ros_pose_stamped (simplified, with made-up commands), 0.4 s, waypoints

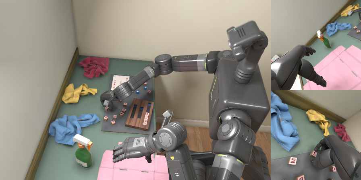R 606 -49 29, 1 1 -100, 88 -48 0, 15, tips 15 26 124, 15 68 125, 6 44 74, -10 40 66, -22 39 59. L 377 350 275, 0 0 -100, -100 0 0, 96, tips 15 12 123, 21 -106 124, 4 -106 125, -13 -107 122, -28 -104 102. Base. Camera 337 762 1014, 10 -71 -70, -97 -22 8
right_pose: {position: {x: 0.6065, y: -0.0487, z: 0.0289}, orientation: {x: -0.859, y: -0.512, z: -0.004, w: 0.001}}
right_gripper: {position: 0.0150}
right_thumb: {thumb_x: 0.0150, thumb_y: 0.0258, thumb_z: 0.1240}
right_index: {index_x: 0.0152, index_y: 0.0681, index_z: 0.1254}
right_middle: {middle_x: 0.0062, middle_y: 0.0436, middle_z: 0.0738}
right_ring: {ring_x: -0.0102, ring_y: 0.0405, ring_z: 0.0660}
right_little: {little_x: -0.0217, little_y: 0.0394, little_z: 0.0595}
left_pose: {position: {x: 0.3770, y: 0.3497, z: 0.2754}, orientation: {x: 0.707, y: -0.707, z: 0.000, w: 0.002}}
left_gripper: {position: 0.0960}
left_thumb: {thumb_x: 0.0150, thumb_y: 0.0120, thumb_z: 0.1231}
left_index: {index_x: 0.0211, index_y: -0.1057, index_z: 0.1242}
left_middle: {middle_x: 0.0040, middle_y: -0.1062, middle_z: 0.1253}
left_ring: {ring_x: -0.0126, ring_y: -0.1069, ring_z: 0.1215}
left_little: {little_x: -0.0282, little_y: -0.1044, little_z: 0.1022}
base: {forward: 0.0000, left: 0.0000, turn_left: 0.000}

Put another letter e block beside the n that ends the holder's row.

right_pose: {position: {x: 0.6064, y: -0.0486, z: 0.0290}, orientation: {x: -0.861, y: -0.508, z: 0.000, w: 0.003}}
right_gripper: {position: 0.0072}
right_thumb: {thumb_x: 0.0150, thumb_y: 0.0298, thumb_z: 0.1240}
right_index: {index_x: 0.0153, index_y: 0.0607, index_z: 0.1255}
right_middle: {middle_x: 0.0058, middle_y: 0.0441, middle_z: 0.0733}
right_ring: {ring_x: -0.0102, ring_y: 0.0405, ring_z: 0.0661}
right_little: {little_x: -0.0216, little_y: 0.0395, little_z: 0.0593}
left_pose: {position: {x: 0.3774, y: 0.3496, z: 0.2754}, orientation: {x: 0.707, y: -0.707, z: 0.000, w: 0.001}}
base: {forward: 0.0002, left: 0.0006, turn_left: 0.000}
